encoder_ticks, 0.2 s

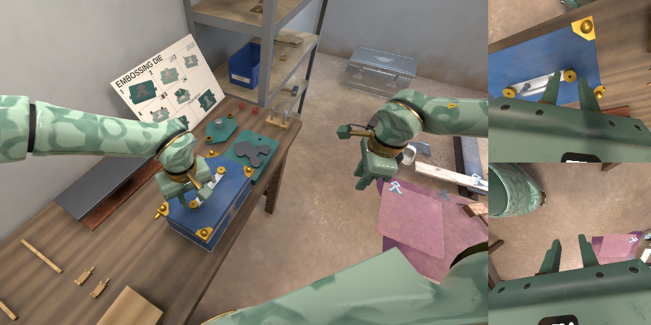R joints 87 87 -110 120 -127 81 -45, 310 -417 1017, 0 0 -100, 85 -53 0, 31. L joints 96 1 -127 83 -96 63 -110, 421 -1 979, -2 0 -100, -17 99 0, 31. Torso joints 470. Base. Camera 100 -26 1501, 59 -21 -78, -34 -94 0
3038,3033,797,3416,606,2971,1534,31,3141,2057,600,2995,952,2767,796,31,470,0,0,2048

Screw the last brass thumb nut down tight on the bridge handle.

3038,3034,797,3417,605,2971,1535,31,3147,2069,619,3010,964,2782,947,31,470,0,0,2048
